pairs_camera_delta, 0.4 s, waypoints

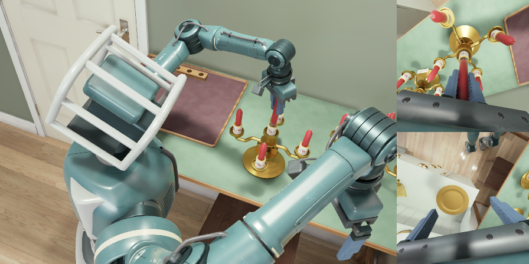R 222 151 661, -4 70 71, -20 -70 68, 110. L 240 -73 1186, 11 64 76, -44 -66 62, 19. Base. Camera 1040, 4 -70 -71

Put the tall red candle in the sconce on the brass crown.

R: position x=+0 y=+0 z=+0 | L: position x=-1 y=+16 z=+15 rotation rx=-0.1 ry=+0.0 rz=+0.0 grip=-5
